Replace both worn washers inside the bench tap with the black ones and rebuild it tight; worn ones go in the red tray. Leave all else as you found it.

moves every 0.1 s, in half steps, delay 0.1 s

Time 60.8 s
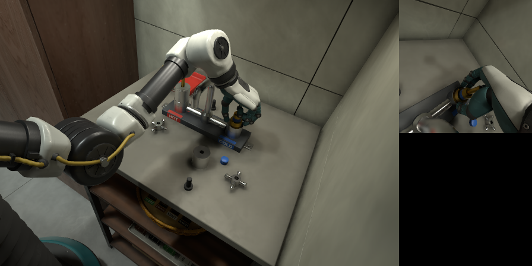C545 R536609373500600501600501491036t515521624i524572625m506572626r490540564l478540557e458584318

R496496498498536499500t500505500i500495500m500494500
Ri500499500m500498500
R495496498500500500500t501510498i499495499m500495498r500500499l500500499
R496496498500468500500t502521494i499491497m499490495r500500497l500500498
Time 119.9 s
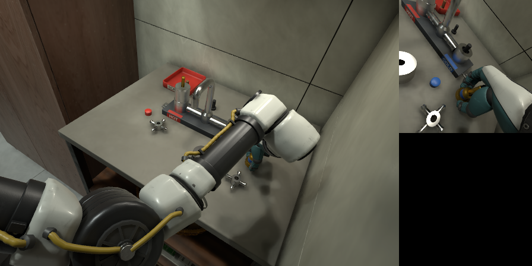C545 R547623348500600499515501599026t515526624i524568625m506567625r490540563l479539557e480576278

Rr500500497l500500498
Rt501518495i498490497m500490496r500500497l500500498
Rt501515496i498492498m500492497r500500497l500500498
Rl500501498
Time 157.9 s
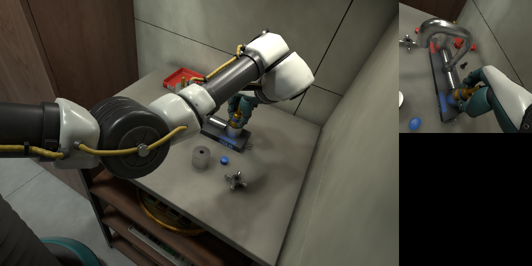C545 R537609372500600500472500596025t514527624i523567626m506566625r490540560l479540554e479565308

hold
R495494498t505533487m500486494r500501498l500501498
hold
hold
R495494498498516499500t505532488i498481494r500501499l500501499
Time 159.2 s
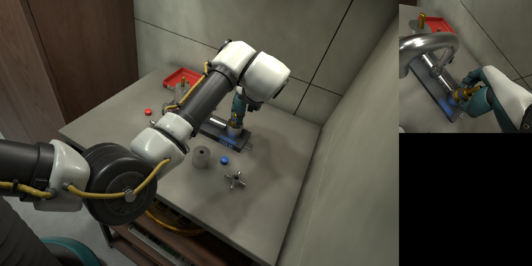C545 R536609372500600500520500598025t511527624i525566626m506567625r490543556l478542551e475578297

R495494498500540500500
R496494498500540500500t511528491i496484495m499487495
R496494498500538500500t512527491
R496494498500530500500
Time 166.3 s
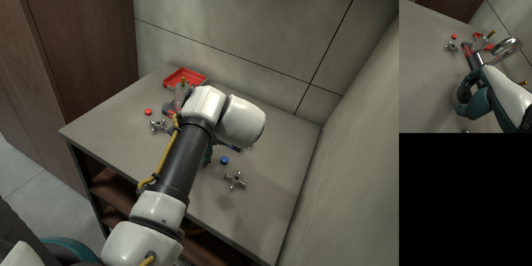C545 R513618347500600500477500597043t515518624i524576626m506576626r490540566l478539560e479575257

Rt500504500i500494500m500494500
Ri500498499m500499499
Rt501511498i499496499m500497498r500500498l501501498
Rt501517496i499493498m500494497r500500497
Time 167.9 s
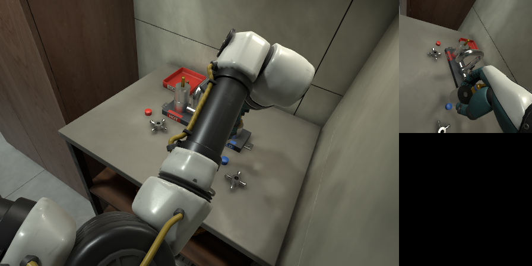C545 R526594351500600500476500597036t515520624i524572625m506572625r490541557l478541552e485569267

R546432558r500501499
R535440569
R523452574
R510474566
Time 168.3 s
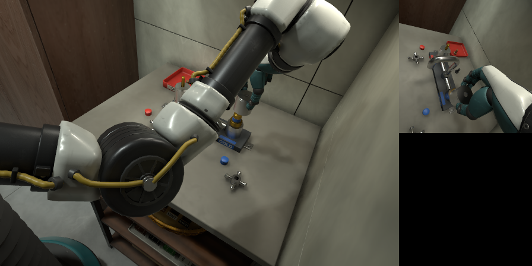C545 R535582364499600500476500597036t515520624i524572625m506572625r490542556l478542551e485564295

R501498547501498498500
R498528523
R499552506
R498560499
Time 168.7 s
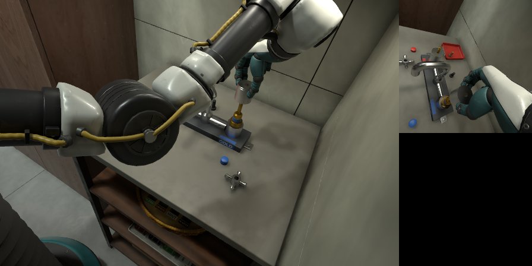C545 R536584373500600500475500597036t515520624i524572625m506572625r490542556l478542551e482559308

R496550498
R496530500
hold
hold
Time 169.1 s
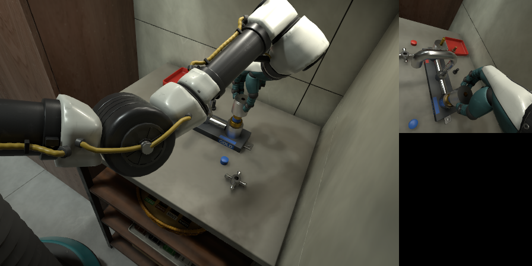C545 R536594373500600500475500597036t515520624i524572625m506572625r490542556l478542551e481563307

hold
R497496497
hold
R496496498
R495494498
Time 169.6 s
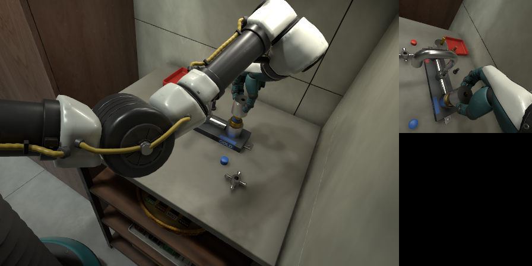C545 R536594373500600500475500597036t515520624i524572625m506572625r490542556l478542551e481563307

hold
hold
hold
R496498500
R496502500
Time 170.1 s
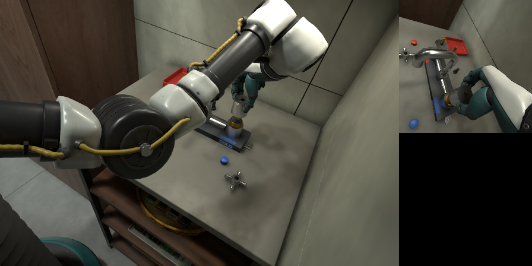C545 R536594372500600500475500597036t515520624i524572625m506572625r490542556l478542551e481563307

R494506499498502499500
R495508498
R496508498500500500500
R496508498
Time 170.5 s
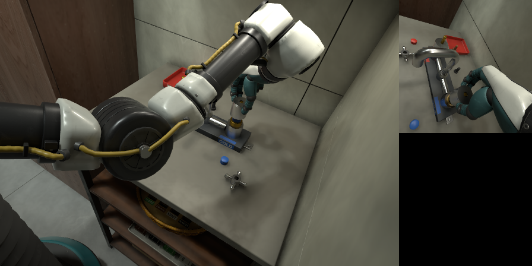C545 R536596373500600500476501597036t515520624i524572625m506572625r490542556l478542551e480564307

R496508498
R496508498
R496508498
R496508498
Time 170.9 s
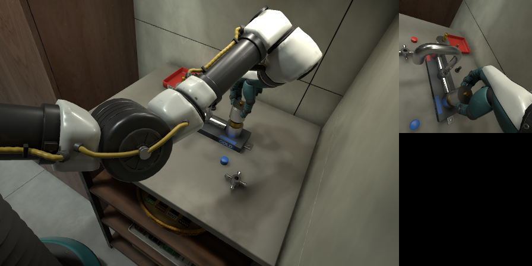C545 R536598373500600500476500597036t515520624i524572625m506572625r490542556l478542551e480565307

R496508498
R496506498
R496506498
R496508498
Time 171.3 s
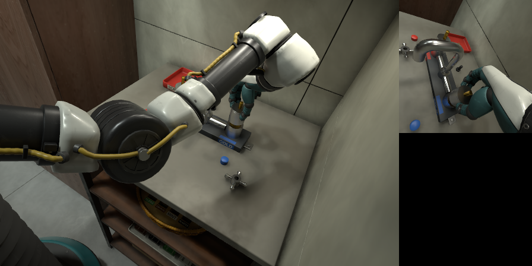C545 R536601373500600500476500597036t515520624i524572625m506572625r490542556l478542551e480566306

R496508498
R496506498
R496504498
hold
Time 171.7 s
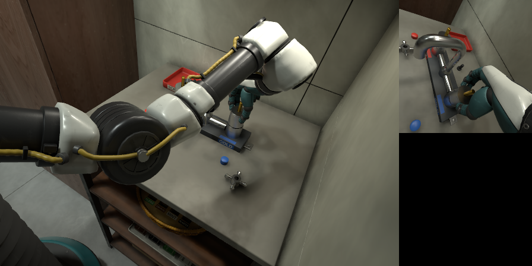C545 R536603373500600500476500597036t515520624i524572625m506572625r490542556l478542551e479566306

hold
Rt501517497r499501500
R496496498500498500500t501508499i499496499m500496499
R496496498500494500500t500499500i500501500m500501500r500499500
Rt500498500i500503500m500503500r501499500
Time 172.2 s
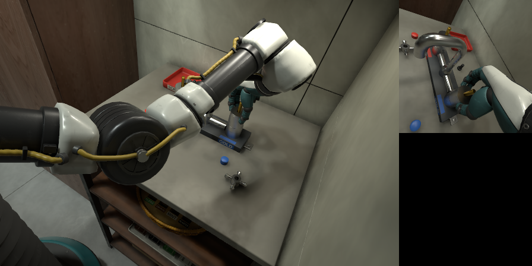C545 R536604373500600500475500597037t515520624i524572625m506572625r490543556l478542551e479566306

Rt500496500i500504500m500504500
Rt500493500i500508500m500509500r500499502l500499502
Rt500494500m500507500r500499504l500499503
Rt500497500i500504500m500504500l501498506
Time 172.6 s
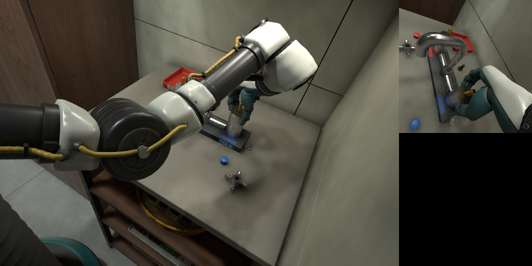C545 R536604373500600500473500596047t515515624i524577625m506577625r491542557l478541551e479565307

Rr500499506l501499504
R496482498t500501500l500500503
R496460498r500500504l500500502
R496430498r500500502
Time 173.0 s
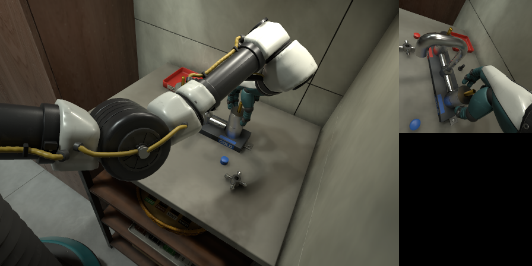C545 R536603373500600500473500596054t515512624i524581625m506581625r491540563l478540557e479565307

R494404499r500500502l500500501
R485392504l500500501
R470394513l501499502
R450410528l501499501
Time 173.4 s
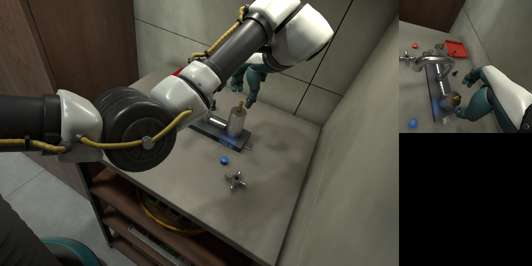C545 R535586373500600500473500596053t515513624i524581625m506581625r491540566l478540558e481560308

R429428540500502500500
R414454549
R408480553
R406506552
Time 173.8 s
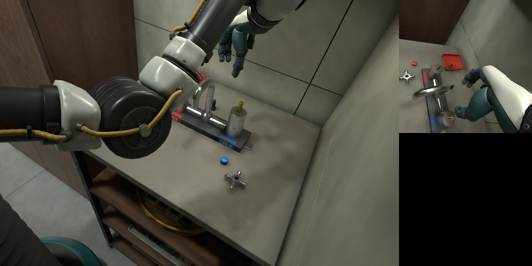C545 R522572381500600500474500597053t515513624i524581625m506581625r491540566l479539559e478561314

R409524551500502500500
R417544548
R426562541
R446566528
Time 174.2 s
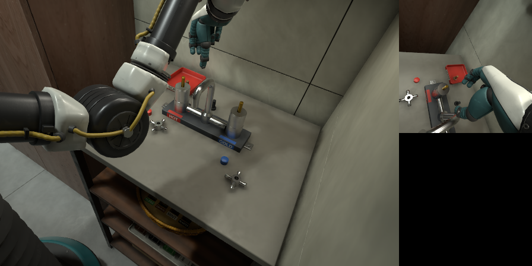C545 R505576391500600500475500597053t515513624i524581625m506581625r491540566l479539559e468571320

R469556515500502500500
R487538505
R496516500
hold
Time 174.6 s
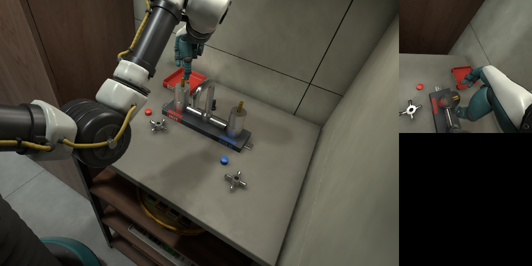C545 R497589395500600500476500597053t515513624i524581625m506581625r491540566l479539559e461579320

hold
hold
R496516500
R498536499
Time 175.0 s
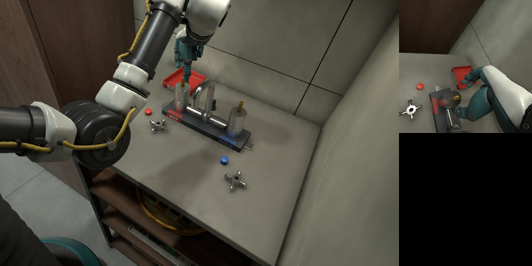C545 R497589396500600500476500597053t515513624i524581625m506581625r491540566l479539559e461579320

R498550499
R498548499t500505500i500495500m500495500
R496544498
R496536498t500505500i500495500m500495500
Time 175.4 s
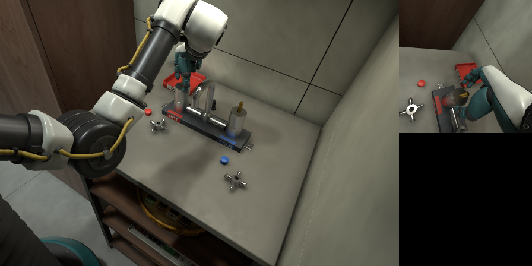C545 R497599396500600500476500597048t515515624i524578625m506578626r491540566l479539559e459582318

R498518499t500504500i500495500m500495500
R498504499t500504500i500495500m500495500
Rt500504500i500495500m500495500
Rt500499500i500499500m500499500
Rt500507499i499497499m500497499r499500499
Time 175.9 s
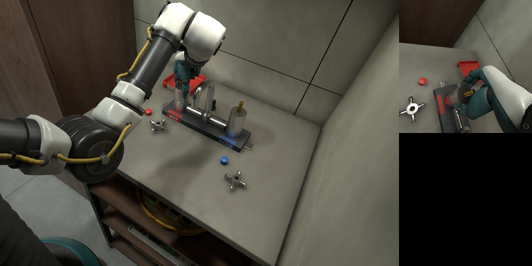C545 R497604396500600500476500597039t515518625i524572626m506573626r491540566l479539559e458584317

Rt501514498i499494499m500494498r500500497l500500498
Rt501519496i499492498m500492497r500500497
Rm500492497r500500497l501500497
Rt501518496i499491498m500490497r500500497
R496482498r500500497l501501497
R496460498r500500497
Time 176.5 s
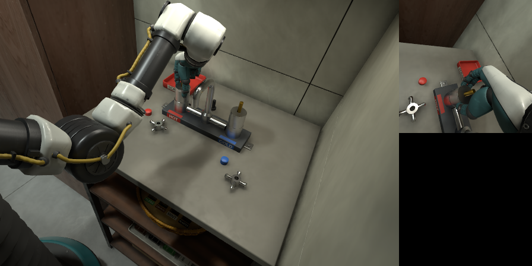C545 R497604396500600500476500597036t515521624i524571625m506573625r490540562l479539556e458584316

R498430499
R498406499r500501497l500500498
R496394500
R495396502
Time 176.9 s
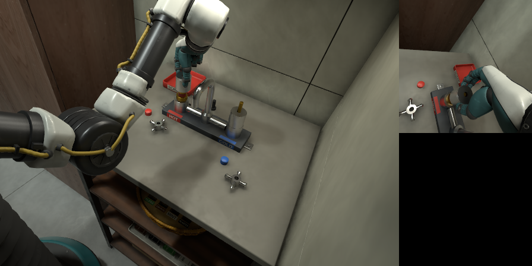C545 R498592396500600500476500597036t515521624i524571625m506572625r491540559l479540554e461580319

R489418506r499501498l500501499
R476450513
R461496522
R450536532500498500500r500502499l500501499
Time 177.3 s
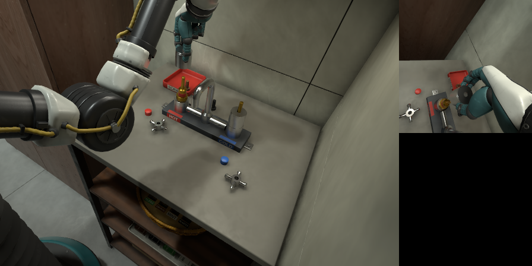C545 R496576397500600500476500597036t515521624i524571625m506572625r490541557l479541552e462573325

R444566536
R444580536
R448586531
R452588529
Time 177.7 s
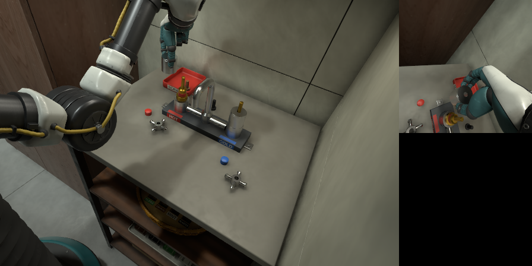C545 R485588404500600500475500597036t515521624i524571625m506572625r490543556l478542551e452579328

R453592527
R457590527
R464580521
R476560513
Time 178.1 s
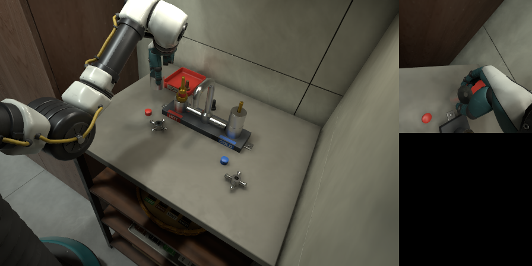C545 R476607410500600500475500597036t515521624i524571625m506572625r490543556l478542551e441586328

R486540507
R495526502
R496516498500498500500t501509498i499495499m500495499
R498504499500496500500t500499500i500499500m500499500
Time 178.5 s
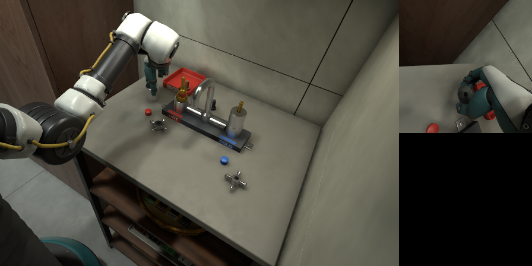C545 R473618412500600500475500597036t515521624i524571625m506572625r490543556l478542551e438589327

R498498499500494500500t500498500i500502500m500502500
R498496499t500497500i500505500m500504500
Rt500494500i500509500m500508500r500499502l500499501
Rt500494500m500507500r500497503l501497503
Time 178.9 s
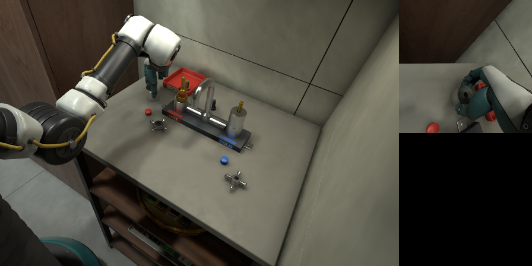C545 R473619412500600500472500596042t515518624i524574625m506575625r490543556l478542551e438588327

Rt500496500m500504500r500498506l501498505
R496492498t500499500r500499504l500499503
R496474498l500500502
R499450497501504498500t500506500i500495500m500495500r500500505l500500504
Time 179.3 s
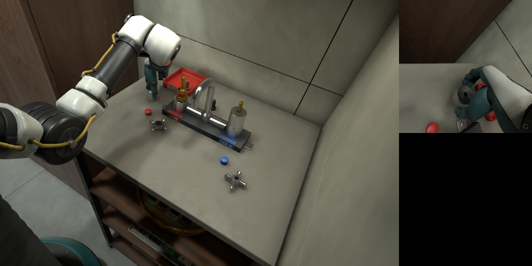C545 R473618412500600500472500596054t515512624i524581625m506581626r490540561l479539555e438588327

R504422495501524498500
R514402489500546500500i500495500m500495500
R525398478500558500500t500503500i499498500
R537406471500560500500t501512498i499494499m500494498r500500498l501500499
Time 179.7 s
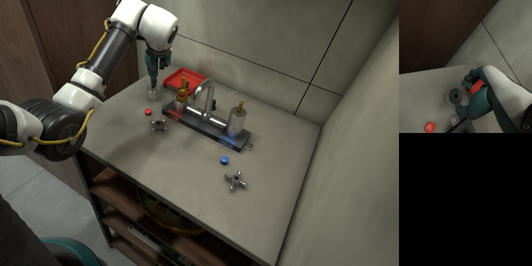C545 R475605411500600500488500599044t515517624i524576625m506576625r490540566l478539559e438587329

R550414463500564500500t500504499i499497499m500497499r499500500l501500500
R558424458500566500500t500498500i500501500m500501500r500500501
R560442455500566500500i500503501r500500501l500500501
R557464456498566499500m500502501
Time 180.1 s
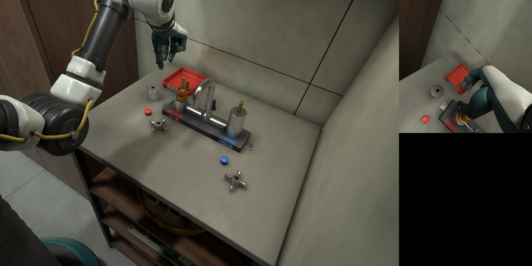C545 R485587404500600500533500594035t515523623i523573625m506573624r490540566l479539559e439585330

R551494461498568499500
R540522470498566499500
R524558480498554499500
R509584491500538500500
